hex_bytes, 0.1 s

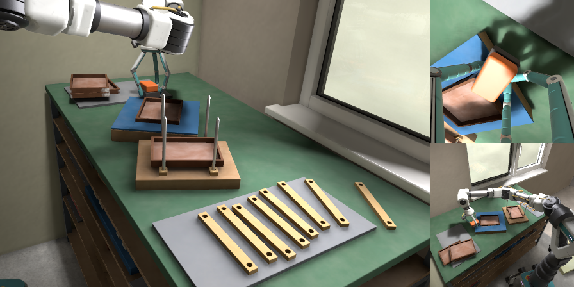R -186 431 1246, 5 98 -21, 86 7 51, 36, tips 0 -42 199, 5 14 194, -5 14 193. Base. Camera 1290, 4 44 90, 100 -8 0

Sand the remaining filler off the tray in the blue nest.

8738517EA80A7FC7EEE14800800800800800800800800800800800800
